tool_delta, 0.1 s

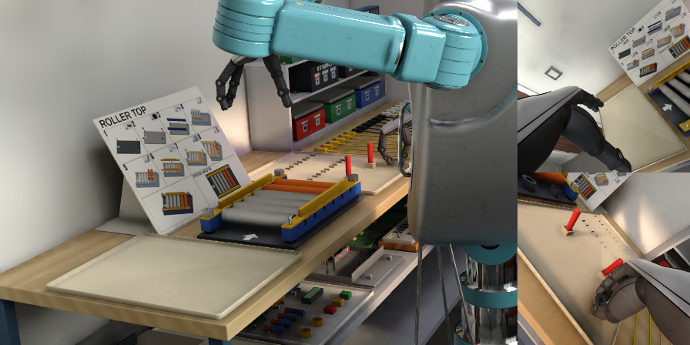R 325 600 2258, 0 100 0, -95 0 33, 17, tips 15 30 125, 21 62 126, 4 61 126. L -26 287 1566, 0 100 0, 94 0 -33, 96, tips 15 12 123, 21 -106 124, 4 -106 125. Base. Camera 623, -2 26 97, 100 8 0

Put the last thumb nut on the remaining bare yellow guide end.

R500500469500500495485t501516495i499491497m500495498 L500500500 B500500500
